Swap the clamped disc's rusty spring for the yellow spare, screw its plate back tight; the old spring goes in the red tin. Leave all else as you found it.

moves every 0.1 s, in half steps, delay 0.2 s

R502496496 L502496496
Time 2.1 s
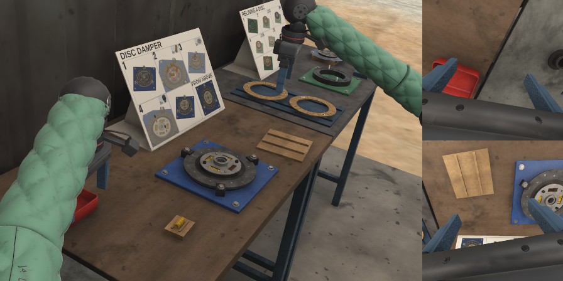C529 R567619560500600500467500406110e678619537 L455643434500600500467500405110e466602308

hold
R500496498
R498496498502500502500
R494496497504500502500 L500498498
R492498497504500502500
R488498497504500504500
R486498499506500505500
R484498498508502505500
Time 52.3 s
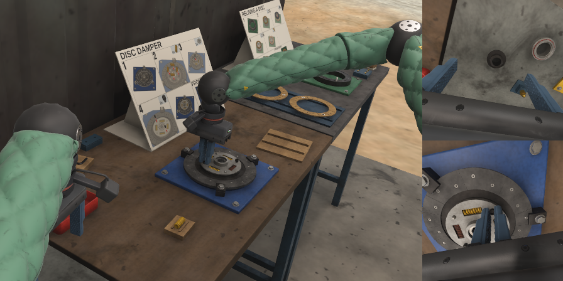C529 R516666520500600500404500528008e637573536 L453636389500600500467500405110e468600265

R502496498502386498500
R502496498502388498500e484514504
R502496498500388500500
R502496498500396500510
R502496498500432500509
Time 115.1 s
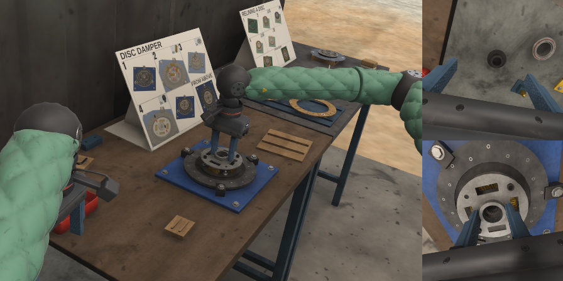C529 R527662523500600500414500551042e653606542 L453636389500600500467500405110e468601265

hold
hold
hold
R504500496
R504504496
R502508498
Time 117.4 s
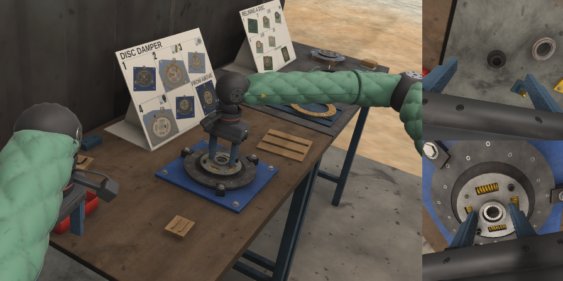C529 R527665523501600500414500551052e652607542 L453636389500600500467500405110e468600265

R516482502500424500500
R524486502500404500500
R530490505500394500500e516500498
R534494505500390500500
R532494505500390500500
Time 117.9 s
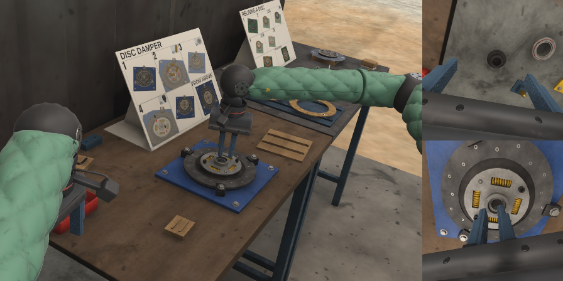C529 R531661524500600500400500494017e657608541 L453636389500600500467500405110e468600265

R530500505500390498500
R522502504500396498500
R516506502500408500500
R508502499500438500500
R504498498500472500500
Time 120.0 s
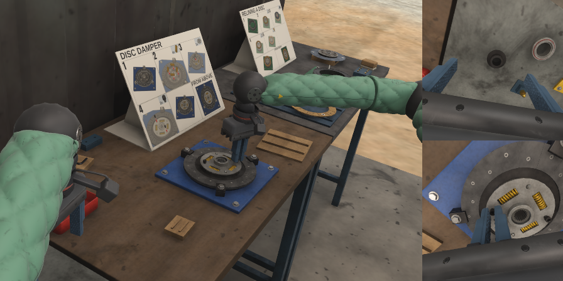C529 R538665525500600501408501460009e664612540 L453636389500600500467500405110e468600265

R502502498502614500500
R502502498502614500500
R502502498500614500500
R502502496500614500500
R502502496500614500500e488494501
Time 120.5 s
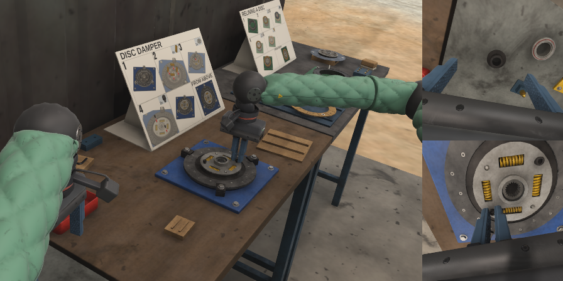C529 R538665525500600500420500560009e664612540 L453636389500600500467500405110e468600265

R502502496500616500500
R502502496500614500500
R502502496500614500500
R502502496500614500500
R502502496500616500500e488494501
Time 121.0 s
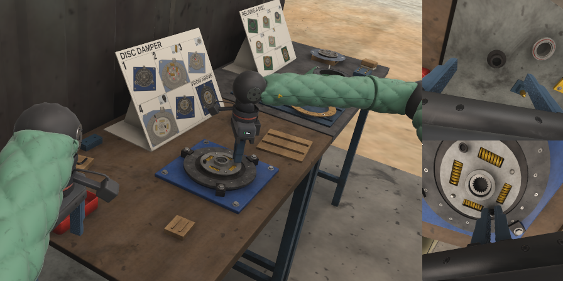C529 R538665526500600500510500600009e664612540 L453636389500600500467500405110e468600265

R502502496500614500500
R502502496500612500500
R502502496500614500500
R502502496500614500500
R502502496500616500500
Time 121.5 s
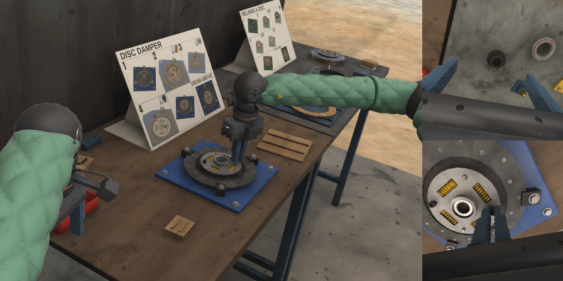C529 R538666526500600500591500541008e664612540 L453636389500600500467500405110e468600265

R502502496500612500500e486492503 Le499504510
R502502496500612500500
R502502496500620500500
R502502496498608500510
R502502496498568500509
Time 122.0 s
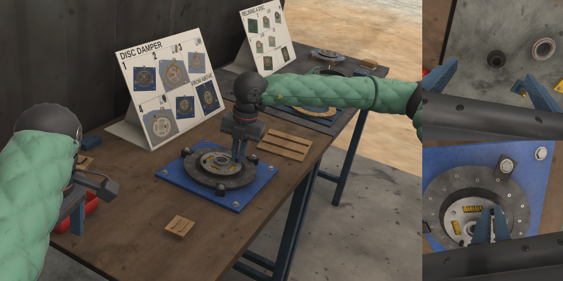C529 R538666526500600501581501442008e664611540 L453636389500600500467500405110e468600265

hold
hold
R500494498500492500500
R500494498500456500500
R502496496500416500500
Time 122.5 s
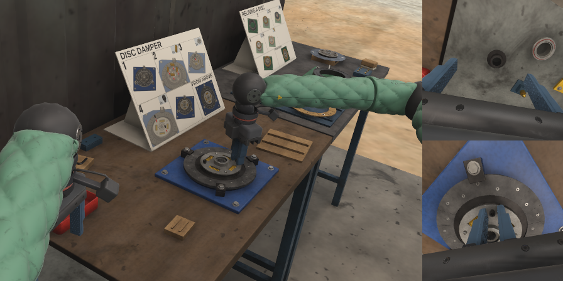C529 R538667525500600500552500414017e664612540 L453636389500600500467500405110e468600265

R502496496500394500500e488492501
R502496498500388500500
R500494498500388500500
R502496498500390500500
R500496498500390500500
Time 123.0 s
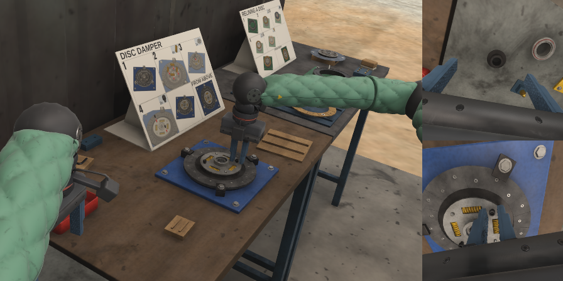C529 R538666525501600500598499481017e664611540 L453635389500600500467500405110e468600265

R502498498500390500500e488494501
R500496496500390500500
R500494496500390502500
R502496498500388500500
R502496498500388500500
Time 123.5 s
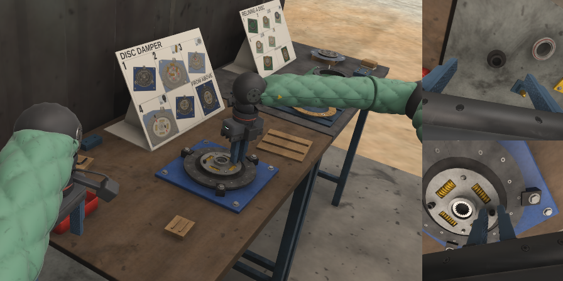C529 R538666525501600500568499573017e664612540 L453635389500600500467500405110e468600265

R500496498500390500500e486492501
R502498498500390500500
R502494498500390500500
R502496496500390500500
R500496496500390500500
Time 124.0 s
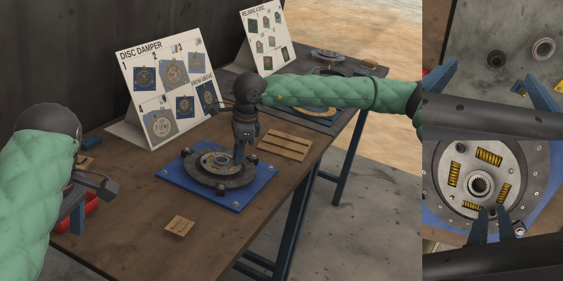C529 R538666526500600500483500599017e664611540 L453636389500600500467500405110e468600265

R500496498500390500500
R502496498500390500500e486494501
R502496498500390500500
R500496498500390500500
R500498498500392500500
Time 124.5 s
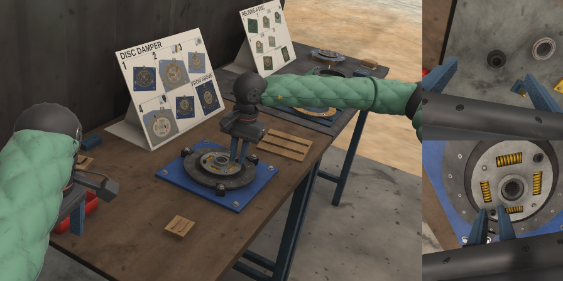C529 R538666525500600500404500527017e664612540 L453636389500600500467500405110e468600265

R502496496500388500500
R502494496500390500500e486492501
R502496498500388498500
R500496498500398500500
R502498496500434500500
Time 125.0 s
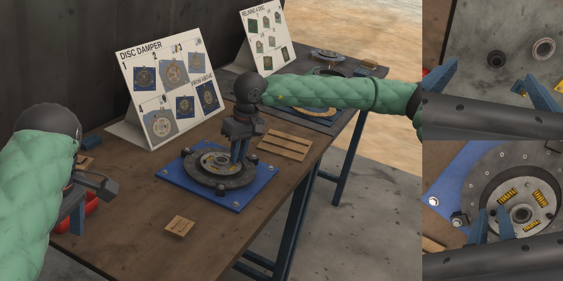C529 R538666525500600500420500440017e664612540 L453636389500600500467500405110e468600265

R500496498502476500500
R500496498
hold
R502496498500502500483
hold
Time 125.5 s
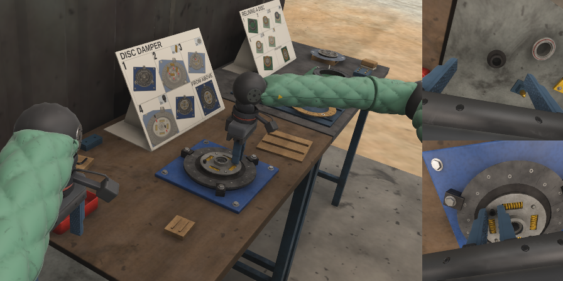C529 R538666525500600501458501409017e664611540 L453636389500600500467500405110e468599265

R502496498500500500500
hold
hold
hold
R502496496500508500500
R502496496500546500500
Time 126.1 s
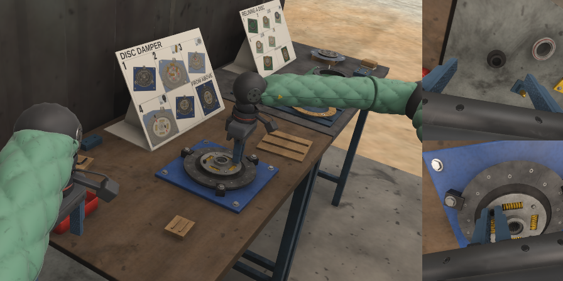C529 R538666526500600500458500409009e664612540 L453636389500600500467500405110e468599265

R502496496500588500500
R502496496500608500500
R502496498500612500500e488492501 Le497508512
R502496498500612500500
R502496498500612500500
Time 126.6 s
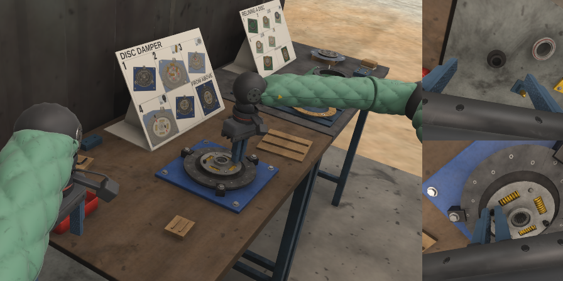C529 R538666525500600500412501453009e664611540 L453636389500600500467500405110e468600265

R502496498500612500500
R502496498502614500500
R502496498502612500500
R502496498502612500500e488494501
R502496498500612500500
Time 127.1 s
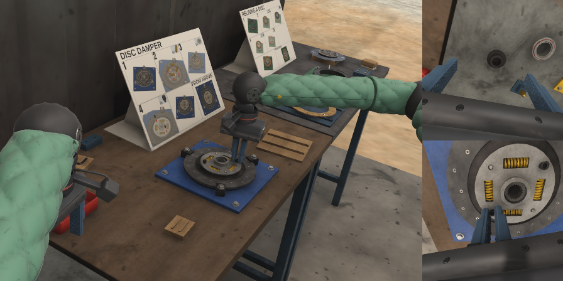C529 R538666525501600500415500552009e664612540 L453636389500600500467500405110e468600265

R502496498500612500500
R502496498502614500500
R502496496502612500500
R502496496502614500500e488492501
R502496496500610500500
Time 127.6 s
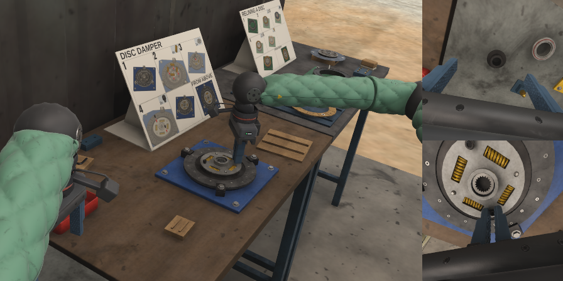C529 R538666526500600500503500600009e664612540 L453636389500600500467500405110e468600265

R502496496500614500500
R502496496500614500500
R502496496500614500500
R502496496500614500500
R502496496500612500500e488492503 Le499504512
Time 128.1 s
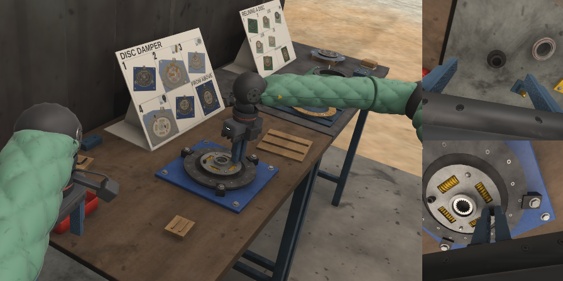C529 R538666526500600500587500549009e664612540 L453636389500600500467500405110e468600265

R502496496500614500500
R502496496500620500500
R502496496500610500510
R502496496500566500509
R502496496500526500500
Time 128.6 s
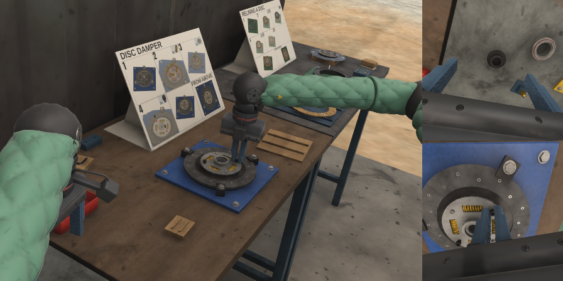C529 R538666526500600500586500450009e664612540 L453636389500600500467500405110e469600265

R500496498
R500496498500492500500
R500496498500454500500
R502496498500414500500e490492501
R502496498500396500500
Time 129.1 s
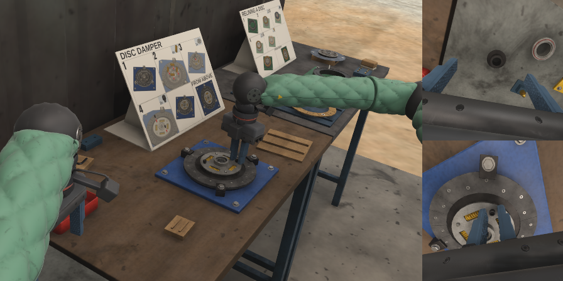C529 R538666525500600500576500435018e664612540 L453636389500600500467500405110e469600265

R500496498500392500500
R502498496500390500500
R500496498500390500500
R502496498500390500500
R500496498500392500500e488492501
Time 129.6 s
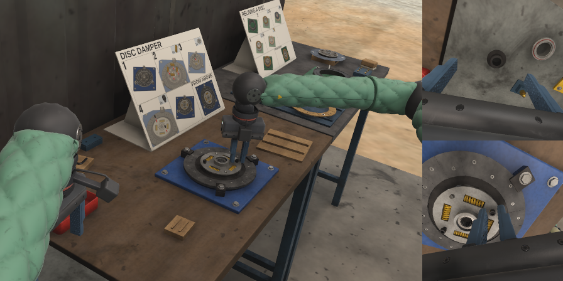C529 R538666525500600500596500529018e664612540 L453636389500600500467500405110e468599265

R502496496500390500500
R500494496500392500500
R502496496500390500500
R502498498500390500500
R502498498500390500500
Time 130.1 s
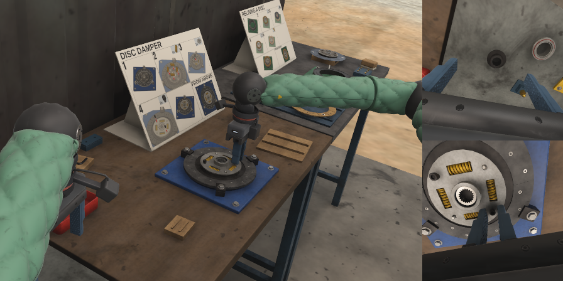C529 R538666525501600500528500596018e664612540 L453636389500600500467500405110e469599265

R500496498500390500500e486492501
R500496498500392500500
R500494498500392500500
R502498496500394500500
R502496498500392500500
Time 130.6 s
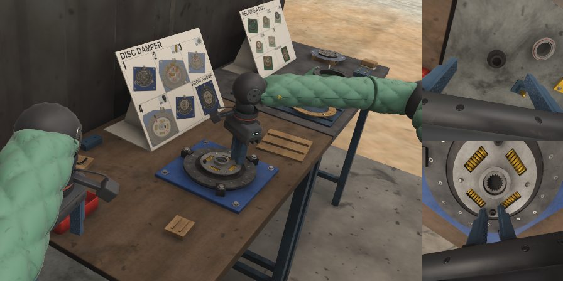C529 R538666526500600501433500575018e664612540 L453636389500600500467500405110e469599265

R502496498500394500500
R502496498500392498500e488492501
R500496496500392500500
R500494498500390500500
R502498498500390498500
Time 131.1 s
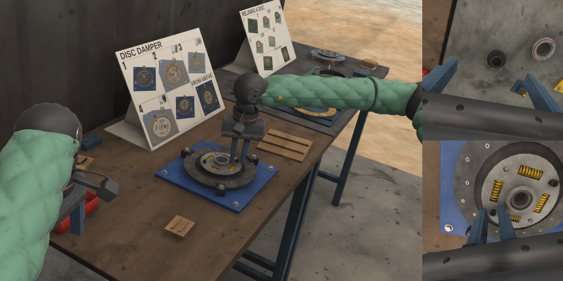C529 R538666526500600500401500484018e664611540 L453636389500600500467500405110e468599265

R502496498500390500500
R500496496500392500500e484492500
R502496496500400500500
R500494498500434500500
hold
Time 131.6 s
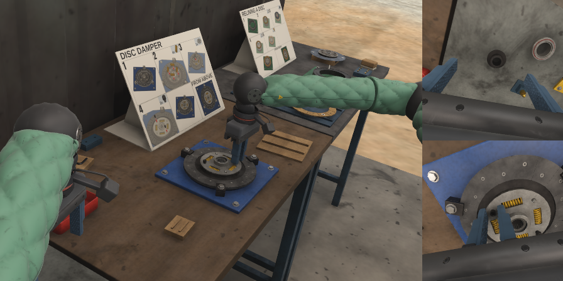C529 R538666525500600500460500408018e664611540 L453636389500600500467500405110e468599265

hold
hold
R502498496500500500483
hold
R502496498
hold
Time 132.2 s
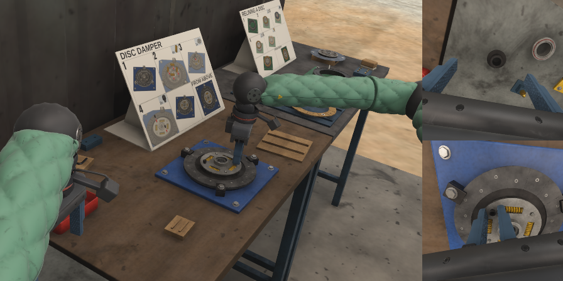C529 R538666525500600500478500402018e664612540 L453636389500600500467500405110e468599265

hold
hold
R500496498502526500500
R500496498502570500500
R500496498500600500500
R500496498500610500500
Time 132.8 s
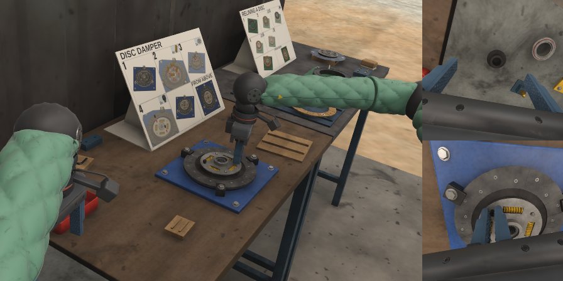C529 R538666525500600500471500404009e664612540 L453636389500600500467500405110e469599265

R500496498500614500500e488492501
R502496498502614502500
R502496498502614500500
R502496498500612500500
R502496498500614500500
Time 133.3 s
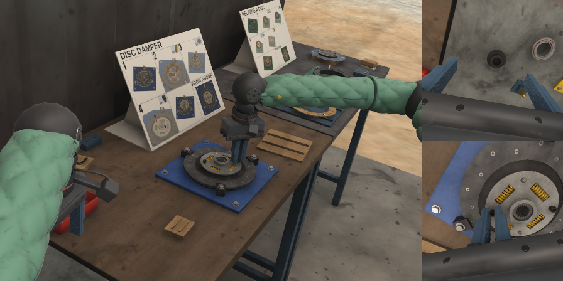C529 R538666525500600500402500481009e664612540 L453636389500600500467500405110e468599265

R502496498502612500500
R502496498502612500500e488494501
R502496498502614500500
R502496498500614500500
R502496498500612500500
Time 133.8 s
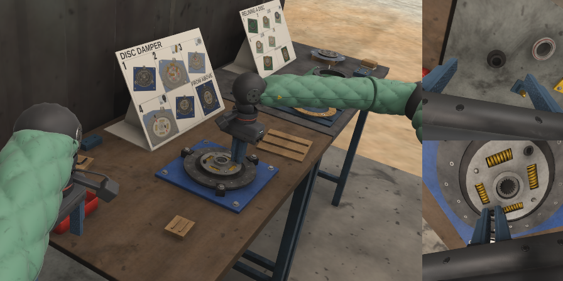C529 R538666525500600500435500576009e664612540 L453636389500600500467500405110e468599265

R504496498502612500500e486494501
R504496496502612500500
R504496496500614500500
R504496496500614500500
R502496496500612500500
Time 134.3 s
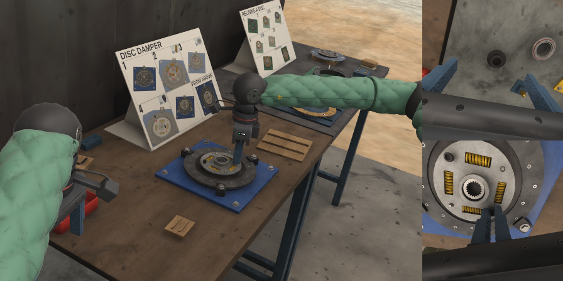C529 R538666526500600501532500595009e664612540 L453636389500600500467500405110e469599265

R502496496500614500500e486492501
R502496496500612500500
R502496496500612500500
R502496496498614500500
R502496496498614500500
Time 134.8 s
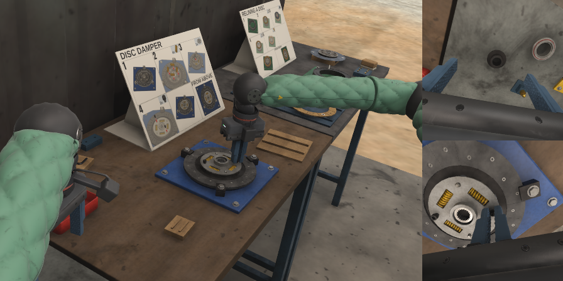C529 R538666526500600501598500520009e664612540 L453636389500600500467500405110e469599265

R502496496500614500500e486492501
R502496496500612500500
R502496496500588500510
R502496496500544500509
hold
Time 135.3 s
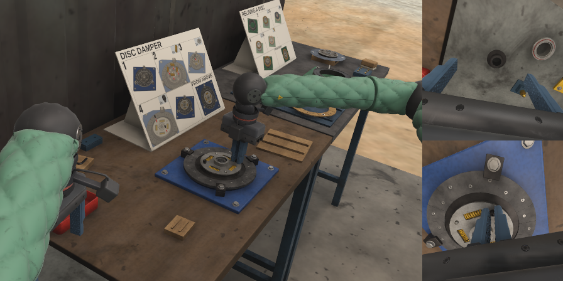C529 R538666526500600500574500433009e664611540 L453636389500600500467500405110e469599265

hold
hold
hold
R500496498500474500500
R500496498500430500500
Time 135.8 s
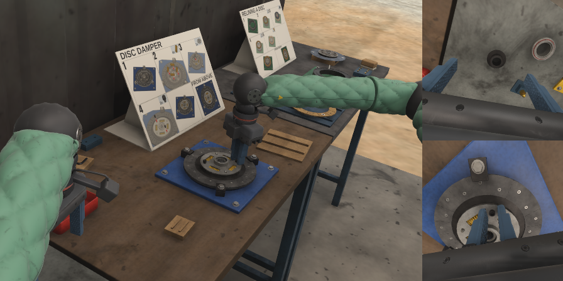C529 R538666525500600500559500420018e664612540 L453636389500600500467500405110e469599265

R500496498500398500500
R502496496500390500500
R502496496500386500500e486494501
R502498498500388500500
R500496498500388500500
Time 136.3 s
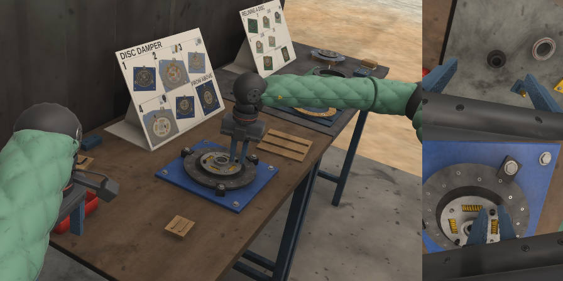C529 R538667525500600500600500492018e664612540 L453636389500600500467500405110e468599265

R502498498500386500500
R500494498500386500500e486492501
R502496498500386500500
R500494496502388500500
R502496496500386500500
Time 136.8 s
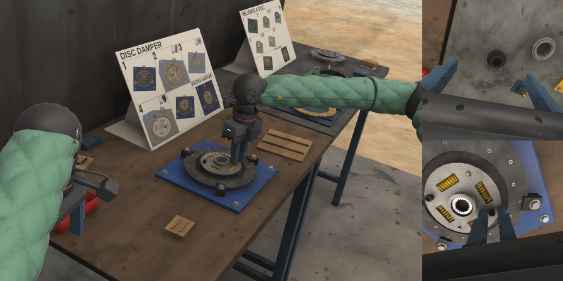C529 R538666526500600500558500582018e664611540 L453636389500600500467500405110e468599265

R502496498500388500500
R500496498500388500500
R500498496500386500500e484492500
R500496498500386500500
R502494498500388500500
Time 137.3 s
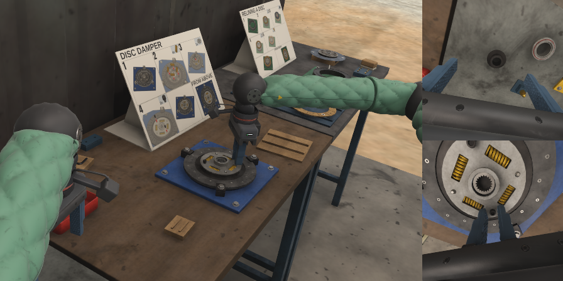C529 R538667525500600500458500591018e664612540 L453636389500600500467500405110e468599265

R502498498500388500500
R502498498500386500500
R502496498500388500500
R502496496500388498500e486492501
R500494496500384500500
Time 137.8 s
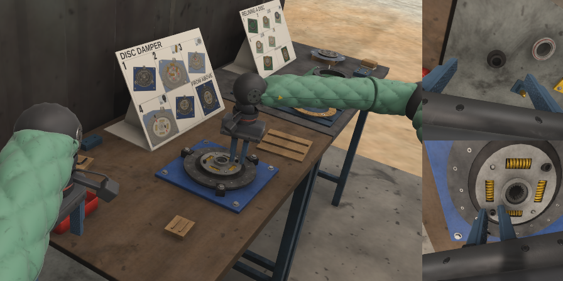C529 R538667526500600500401500511018e664612540 L453636389500600500467500405110e468599265

R500494498500386500500
R502498498500388498500
R500496498500388500500
R500496498500388500500e488494501
R502498498500410500500
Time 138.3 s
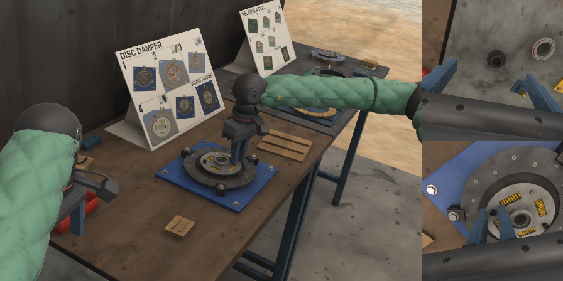C529 R538666525500600500441500419018e664612540 L453636389500600500467500405110e469599265

R502496496500458500500
hold
hold
R500496498
hold
hold
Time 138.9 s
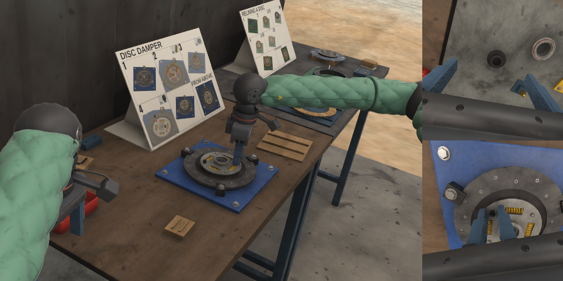C529 R538667525500600500477500403018e664612540 L453636389500600500467500405110e469599265

hold
hold
R500496498500498500483
hold
hold
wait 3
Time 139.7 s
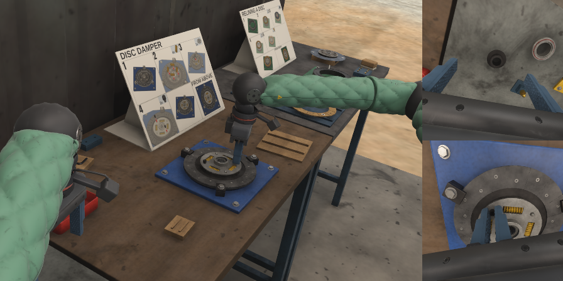C529 R538666526500600500478500402009e664612540 L453636389500600500467500405110e469599265

R502496496502526500500
R502496496502570500500
R502496496500602500500
R502496496500612500500e486490501
R500496496500614500500
R500496496500614502500
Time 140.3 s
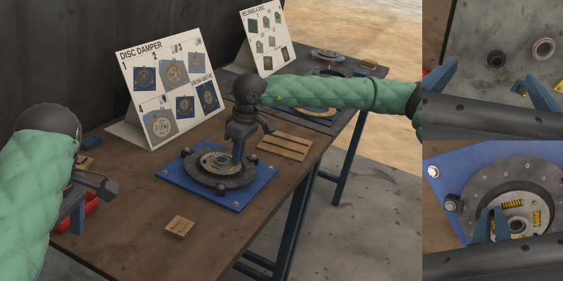C529 R538667526500600501431501427009e664611540 L453636389500600500467500405110e469599265

R500496496500612502500
R500496496500614502500
R500496496500612500500
R500496496500612502500
R500496496500614502500e488490499
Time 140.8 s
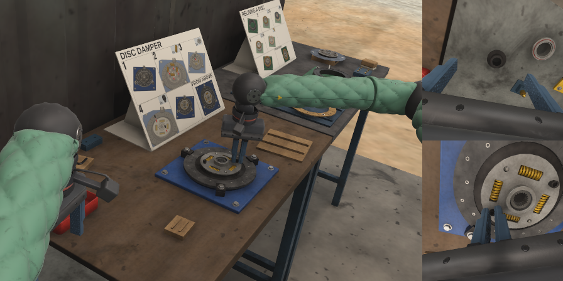C529 R538667526500600501401500513009e664612540 L453636389500600500467500405110e469599265

R500496496500612502500
R500496496500616500500
R500496496500614500500
R500496496500612502500
R500496496500612502500
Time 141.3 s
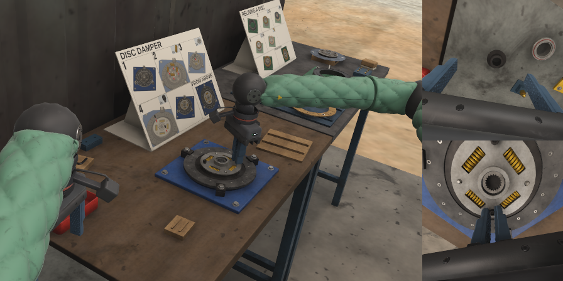C529 R538667526501600500472500596009e664611540 L453636389500600500467500405110e469600265

R500496496500614502500
R500496496500614500500e488492501
R500496498500612500500
R500496498500614500500
R500496498502610500500
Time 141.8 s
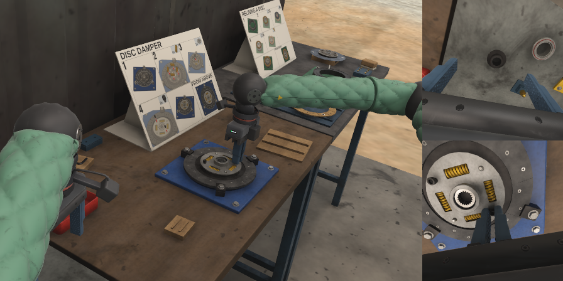C529 R538667525500600500569500573009e664611540 L453636389500600500467500405110e469599265

R500496498502614500500
R500494498500612500500
R500494498500612502500e488494501
R500494498502612500500
R500494498502614500500
